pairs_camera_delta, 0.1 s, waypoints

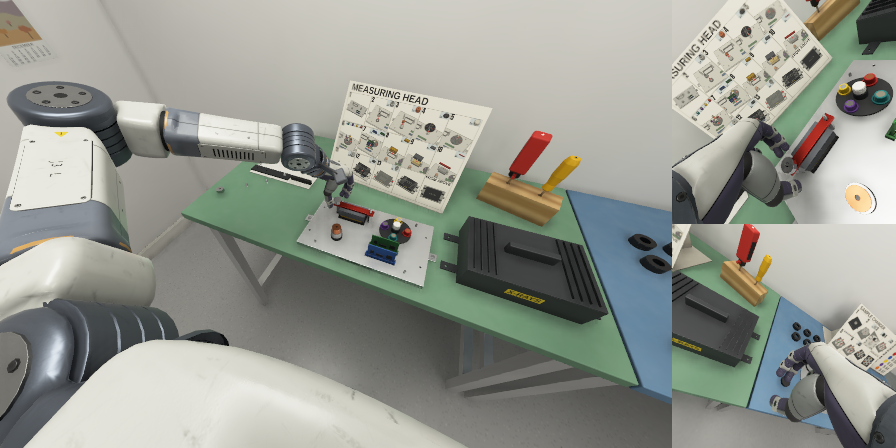R 554 162 281, 0 65 76, 57 -62 54, 28, tips 15 26 125, 24 68 125, 7 68 125, -10 40 66, -21 40 60. L 8 -74 640, 0 65 76, -71 54 -46, 43, tips 16 -13 124, 21 -74 126, 6 -69 125, -10 -41 60, -22 -40 54. Base. Head 23 49. Camera 506, 0 -66 -75

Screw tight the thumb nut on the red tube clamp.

R: position x=+0 y=-1 z=+1 rotation rx=-0.1 ry=+0.0 rz=+0.0 grip=-1 thumb thumb_x=+0 thumb_y=+0 thumb_z=+0 index index_x=+0 index_y=+0 index_z=+0 little little_x=+0 little_y=+0 little_z=+0 | L: position x=-1 y=+0 z=+1 rotation rx=-0.3 ry=-0.1 rz=-0.2 grip=-1 thumb thumb_x=+1 thumb_y=-4 thumb_z=+1 index index_x=+3 index_y=+1 index_z=+0 middle middle_x=+0 middle_y=-3 middle_z=+0 ring ring_x=+0 ring_y=+1 ring_z=+4 little little_x=+0 little_y=+0 little_z=+3 | base forward=+0 left=+0 turn_left=+0.0 | head pan=-0.2 tilt=+0.0
